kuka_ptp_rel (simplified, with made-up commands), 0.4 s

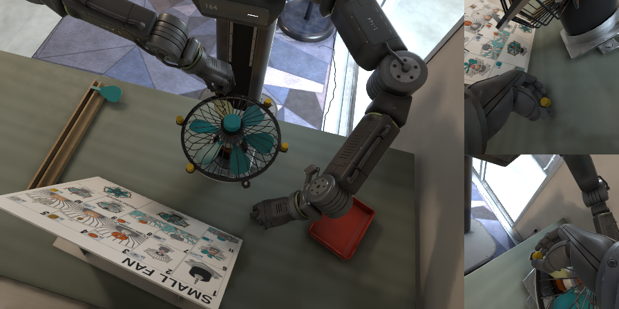R joints 105 33 -102 120 118 -47 -34, 350 19 149, 0 0 -100, -33 94 0, 14, tips 13 25 104, 20 53 105, 5 51 106, -8 34 55, -18 33 50. L joints 81 44 -96 67 122 -53 -62, 600 216 14, 0 0 -100, -32 95 0, 27, tips 12 -19 105, 20 -60 105, 5 -59 105, -8 -34 56, -18 -33 50. Torso joints 647. Base. Camera 793 144 732, -42 -7 -90, -25 97 4

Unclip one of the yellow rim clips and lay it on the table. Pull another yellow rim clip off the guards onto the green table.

R: PTP_REL {A1 -0.05, A2 -0.03, A3 -0.02, A4 0.00, A5 -0.07, A6 0.03, A7 0.03}
R: GRIP(0.0)
R: SET_thumb({thumb_x -0.4, thumb_y -0.9, thumb_z 0.3})
R: SET_index({index_x 0.1, index_y -6.2, index_z 0.2})
R: SET_middle({middle_x 0.0, middle_y 1.5, middle_z -0.5})
L: GRIP(27.6)
